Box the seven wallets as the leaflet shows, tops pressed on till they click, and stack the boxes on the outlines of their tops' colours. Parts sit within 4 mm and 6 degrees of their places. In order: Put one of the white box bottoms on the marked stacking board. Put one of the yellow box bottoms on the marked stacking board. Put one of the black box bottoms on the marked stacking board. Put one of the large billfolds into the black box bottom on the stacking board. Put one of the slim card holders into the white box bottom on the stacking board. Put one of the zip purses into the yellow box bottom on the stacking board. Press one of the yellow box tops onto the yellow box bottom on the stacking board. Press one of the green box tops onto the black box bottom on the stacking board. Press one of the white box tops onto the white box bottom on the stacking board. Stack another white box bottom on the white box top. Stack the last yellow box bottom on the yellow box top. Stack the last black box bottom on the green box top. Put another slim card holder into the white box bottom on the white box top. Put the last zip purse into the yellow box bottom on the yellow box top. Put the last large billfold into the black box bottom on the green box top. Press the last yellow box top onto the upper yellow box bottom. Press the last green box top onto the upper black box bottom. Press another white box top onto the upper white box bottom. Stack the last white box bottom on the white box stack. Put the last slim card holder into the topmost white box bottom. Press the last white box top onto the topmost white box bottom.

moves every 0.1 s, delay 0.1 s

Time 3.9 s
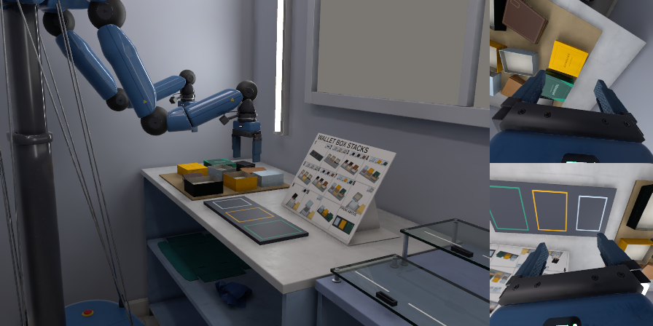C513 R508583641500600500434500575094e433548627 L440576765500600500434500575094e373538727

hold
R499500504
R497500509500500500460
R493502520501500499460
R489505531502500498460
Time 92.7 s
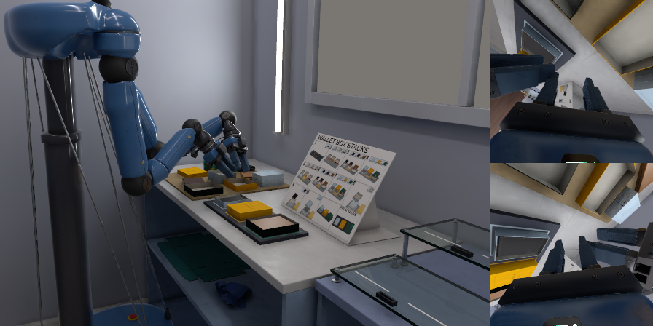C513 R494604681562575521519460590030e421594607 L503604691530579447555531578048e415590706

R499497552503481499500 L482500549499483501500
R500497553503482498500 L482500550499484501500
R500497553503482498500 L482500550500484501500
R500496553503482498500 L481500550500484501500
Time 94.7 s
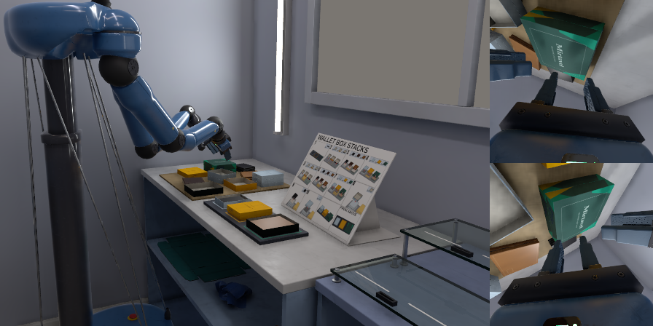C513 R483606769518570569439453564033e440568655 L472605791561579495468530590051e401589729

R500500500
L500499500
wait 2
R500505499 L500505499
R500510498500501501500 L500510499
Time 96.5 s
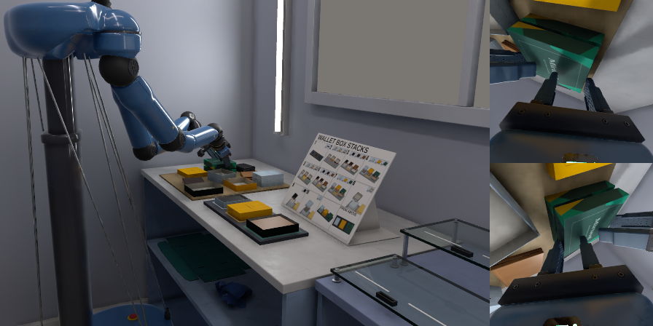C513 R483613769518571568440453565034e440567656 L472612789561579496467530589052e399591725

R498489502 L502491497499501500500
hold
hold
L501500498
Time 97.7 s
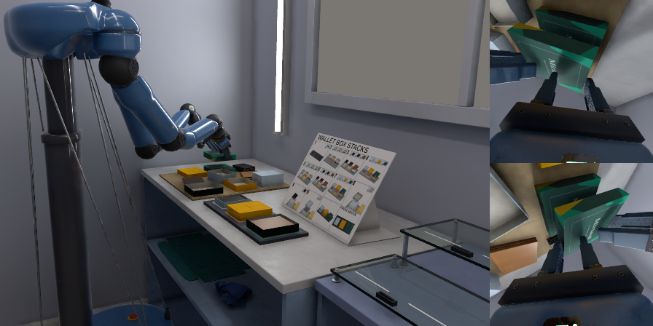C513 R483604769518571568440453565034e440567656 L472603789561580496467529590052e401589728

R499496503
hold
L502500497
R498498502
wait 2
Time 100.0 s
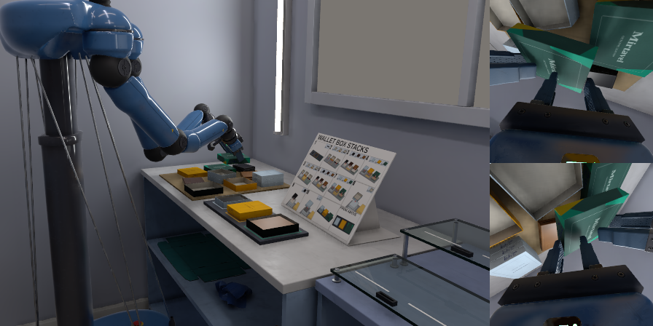C513 R499602746525571566447453571034e445567638 L491602767560580490476529593052e414589714

hold
hold
B500499499
B500497496
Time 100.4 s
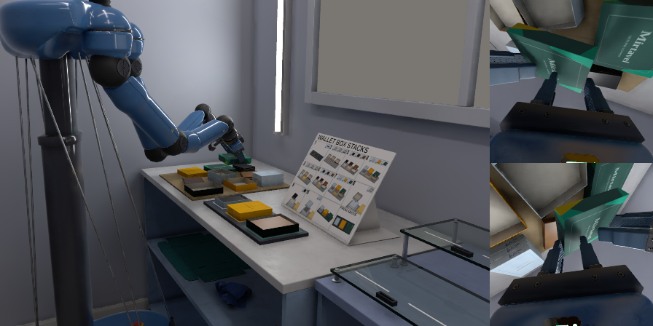C513 R500602744526571566448453571034e445567637 L492602765560580490477529593052e415589713

B500495494
B500494492
B500492491
B501491490
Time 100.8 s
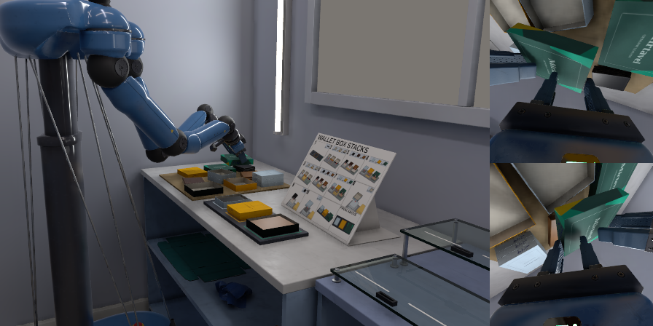C513 R503602740527571565449453572034e445567634 L495602761559580488479529593052e416589710

B501490489
B500491488
B500490488
B501490488
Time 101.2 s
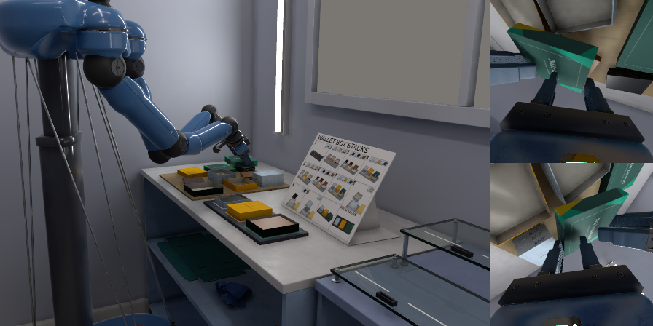C513 R507602731529571564452453574034e446567628 L500602753559580486482529594052e420589705

B501491489
B500492490
B500492491
B500494492
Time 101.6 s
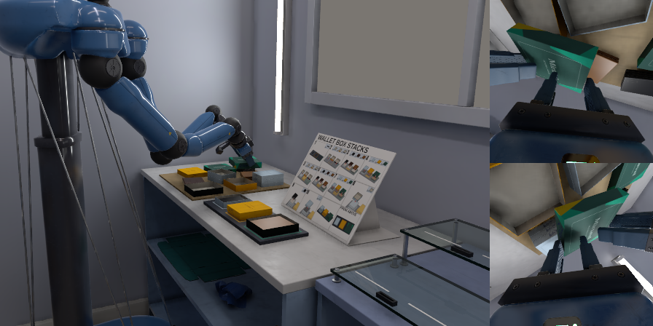C513 R511602723531571563454453576034e447567622 L505602745559580484485529594052e423589700

B500496494
B500497496
hold
hold
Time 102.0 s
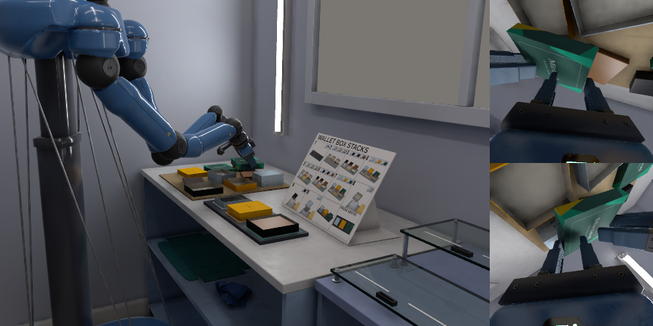C513 R513602720532571563455453576034e447567618 L507602741558580484487529595052e425589697

hold
R499496500501500500500 L501497495
R499493495 L502494490499501500500
R500493486501502500500 L503494481499503500500
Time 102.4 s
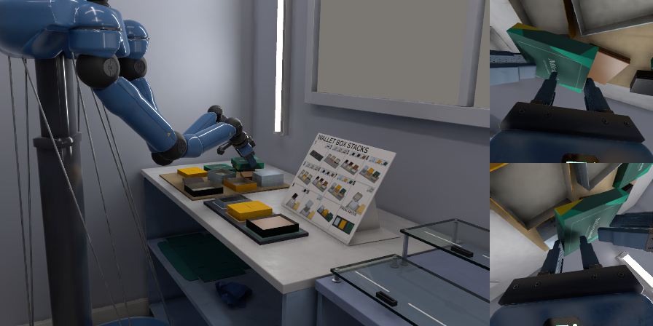C513 R513602719533571562456453577034e447567618 L507601741558580483487529595052e425589697

R501493476501504500500 L505495471499505500500
R501496466501506501500 L507496461498507500500
R501497459501508501500 L509498454498509500500
R501499454501510501500 L510500449498511500500
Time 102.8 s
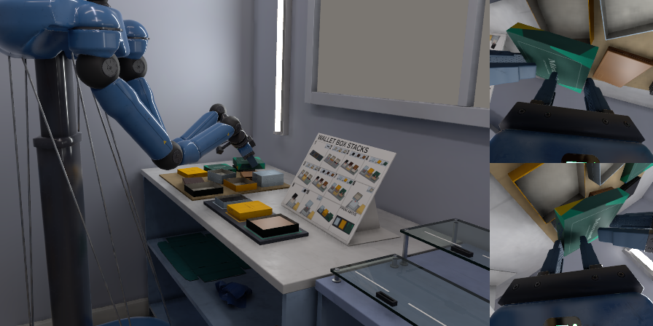C513 R514600706537571559462453580034e445573611 L510599728557580479494530595052e425590694

R501499452500511501500 L511501447498512501500
R501500452500512501500 L511501446498513501500
R501500452500513501500 L510501446497514501500
R501500453500514501500 L510502446497515501500
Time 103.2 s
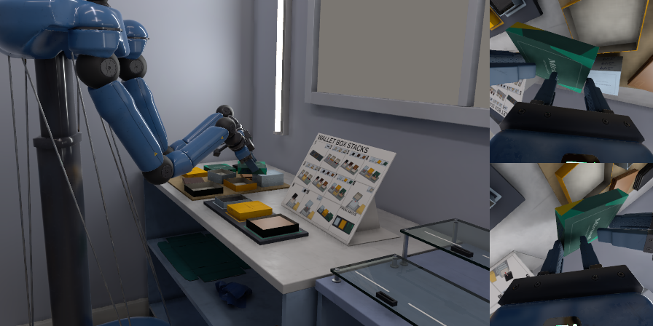C513 R515600684546573551477454586034e439583599 L515600707551580469510530595052e426591688

R501500454501515501500 L511501447498516501500
R500500454501515501500 L511501447498516501500
R500500454500515501500 L510501446497516501500
R501500455500515501500 L510501446497516502500
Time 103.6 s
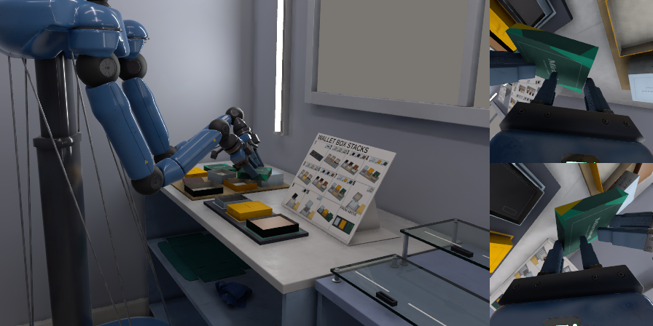C513 R516600663555574540497455589034e433588589 L521600685542581458530532590052e430590684

R501500456500516501500 L510501447498516502500
R501500457500516501500 L510501447498517502500
R501500457501516500500 L509501447498517501500
R501500458501515500500 L508501447498516501500
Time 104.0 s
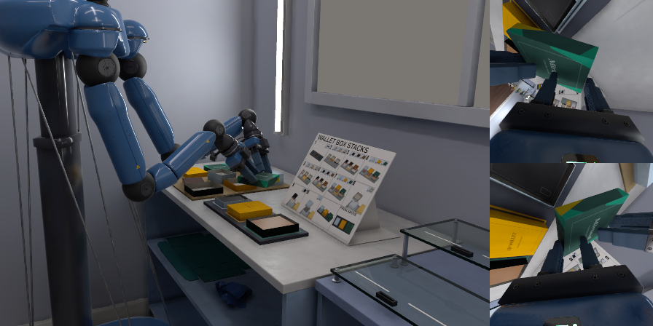C513 R517600644561575525519456588034e428592582 L526601664528581448550534580052e438588680

R502500458501515501500 L508501447498515502500
R502499459501515501500 L508500447499515502500
R503500459500514500500 L507500448499515502500
R503500459500514500500 L507501448498515502500
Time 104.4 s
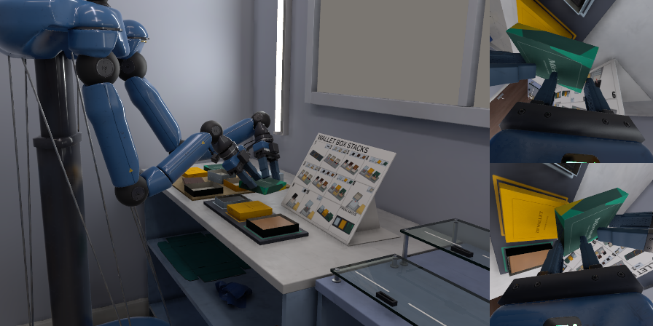C513 R517601625563577511538456581034e424593577 L531601642515581444565535567052e447584674

R503499459501514500500 L506501448498514502500
R503500459501513501500 L506500448499513502500
R504500459501512500500 L505500448499513502500
R504500459501512500500 L505501448499512502500
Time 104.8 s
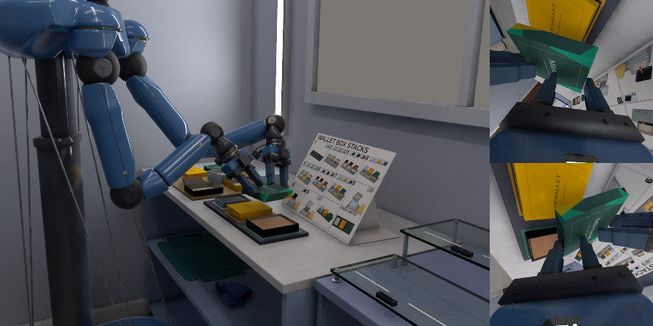C513 R518601607563578499554458572034e422594573 L535602621502581442577536553052e457577666

R505500458501511500500 L505501448499511502500
R505501459501510499500 L504502450499510501500
R505503461500509499500 L503504452499509501500
R505507466500507499500 L502508459500507501500
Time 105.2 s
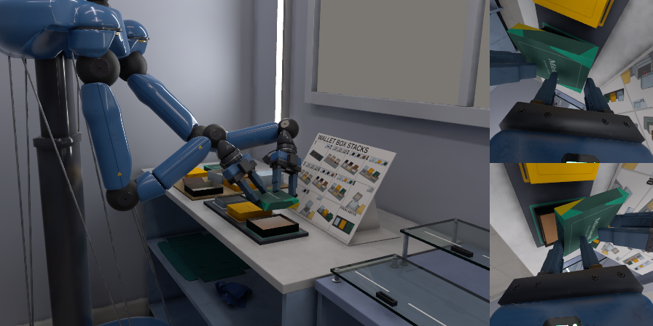C513 R520602588561579489566458563034e420595569 L539603600492581442584537540052e466567656

R505510473501505499500 L501511467500505501500
R504512484 L500513479499503502500
R503511494500501499500 L498512490
R502507499 L497508496
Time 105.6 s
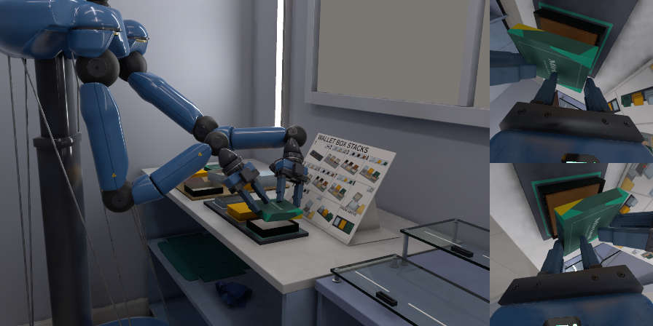C513 R521607578559579486570458558034e417595567 L541608589487581443585538535052e473558649

hold
R502500501
hold
L497501498500501501500
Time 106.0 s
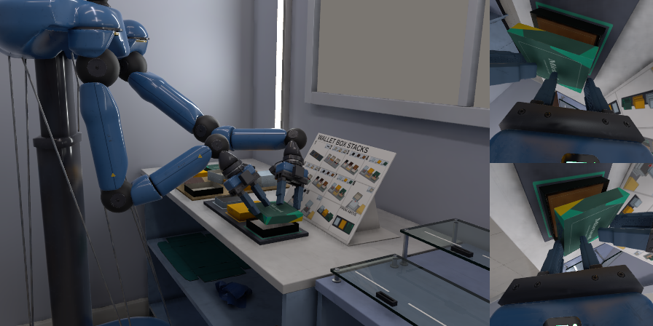C513 R521608578559579485570459558034e417595567 L541609589488581443586538535052e473557648

hold
hold
hold
R501501502 L496502499
R501503503 L496504500
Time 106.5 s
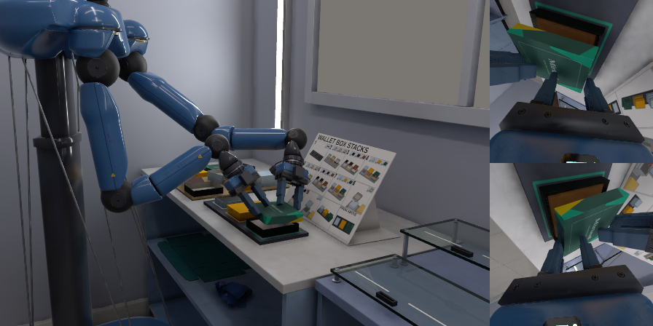C513 R521608578559579485570459558034e417595567 L541609589488581443586538535052e473557648

R502504503 L496506501499500502500
R502505503500500499500 L496506501
R502504503 L497506500
R502502502 L497504499499501501500
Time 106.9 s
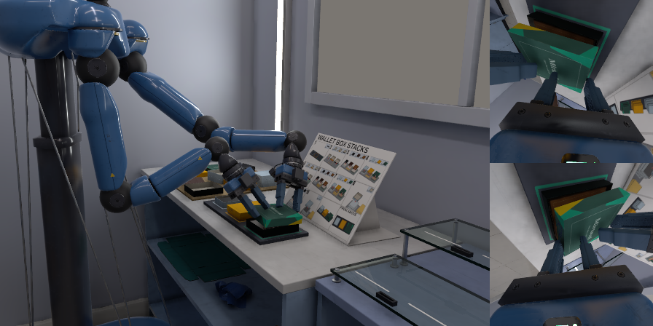C513 R521611579559579484570459558034e416595567 L541612590487581443585538535052e473558649

R502502501 L497503499
R501503502 L496504499
R500502503 L494503500
R498500504 L492502501
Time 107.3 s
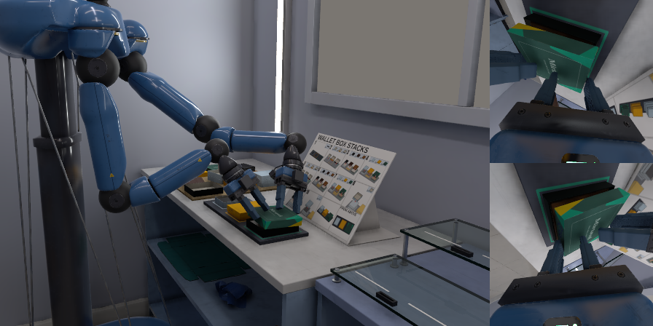C513 R521612579559579485570459559034e415595567 L541613590487581443586538535052e473558649

R497499504 L491501501
R497499503 L491500499
R498500502 L492501498
R499500501 L493501498499500501500
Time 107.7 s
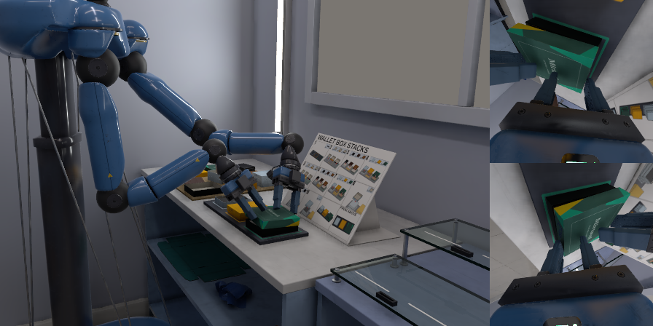C513 R519612580559579484570459559034e414595566 L539613591488581443586538535053e471561650

R500501502500500496500 L494502499498500500500
R500501502499500495500 L493502499498501498500
R499502503499499494500 L493502499498501497500
R499502503499499493500 L493502499497501497500
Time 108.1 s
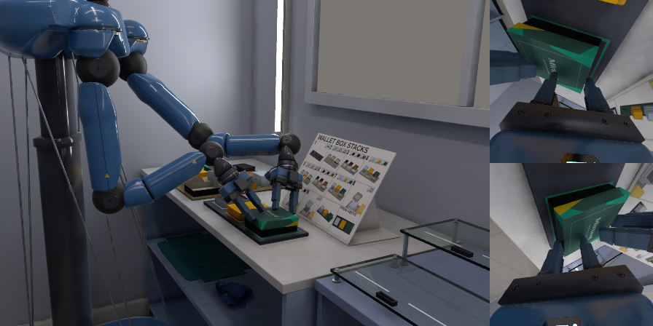C513 R518614580562577483569458559034e411595565 L538614591491581441587535534053e468564651

R500502502499500493500 L493502498497501496500
R500502502499500494500 L494502498498500497500
R501501502499500496500 L495502498498500499500
hold
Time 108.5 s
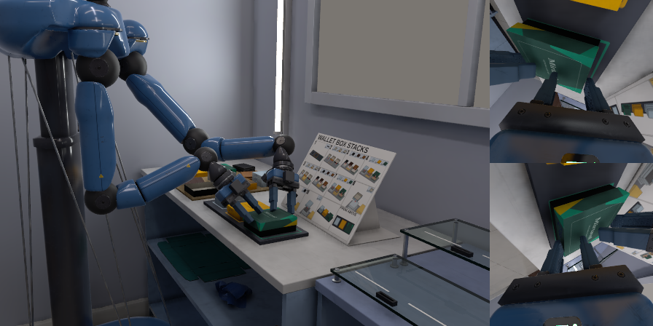C513 R517615581567572482565454560034e406595564 L537615591496580439589530534052e463569652

R503500501
hold
hold
hold
R505499501 L498503497500501502500
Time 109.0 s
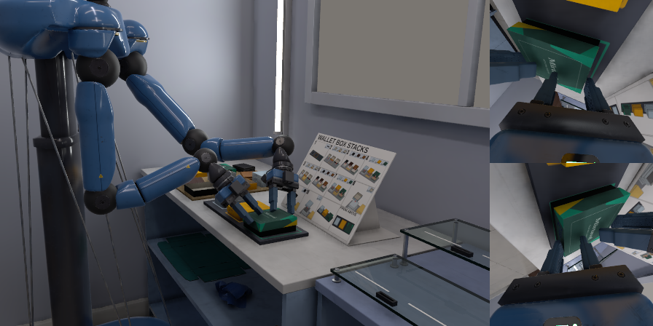C513 R517616581567572481566454560034e406595563 L537615591497579439589530534052e463570652

R507501500502500499500 L501505496
R509503499502500500500 L502506496500502503500
R508505499 L502506496
R506505500 L500507496500501503500
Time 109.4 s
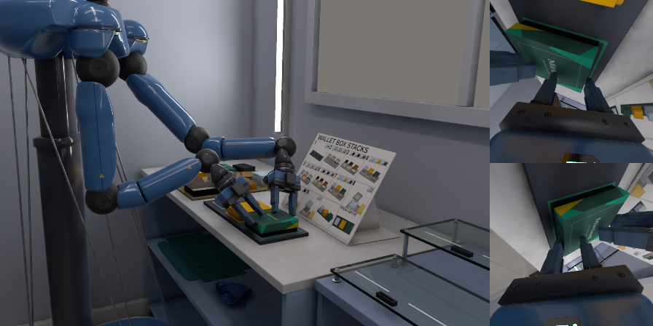C513 R518617580566573482566455560034e407595564 L538616591495580440589530533052e465567651

R504506501501500499500 L497508497500500502500
R504507501 L496509498
R504506501 L497508498
R504502501 L497504498
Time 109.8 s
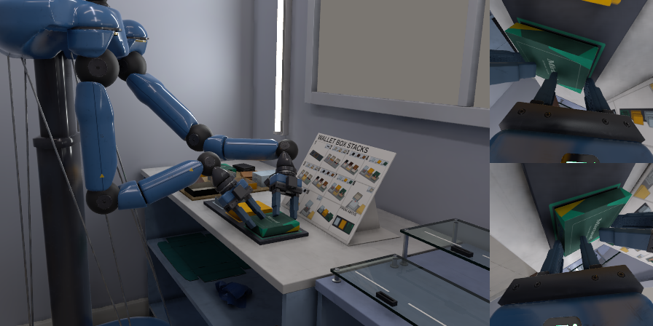C513 R519619580566573482567455559034e407595564 L539619591495580440589531533052e467566651

R503502501 L496504498
hold
R504501501
R504499501 L497502498
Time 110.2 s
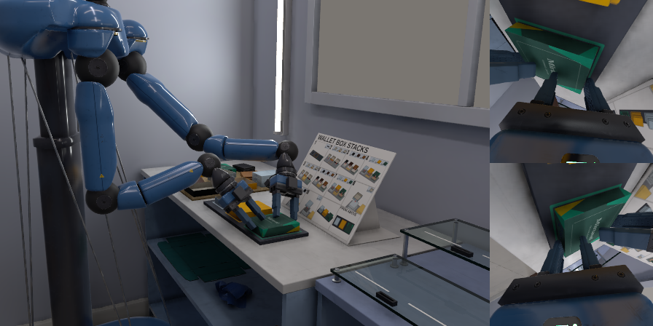C513 R519620580566573482567455559034e407595564 L539619590495580440589531533052e467566651

R504497501 L497499498
hold
R503497501 L496499498
hold
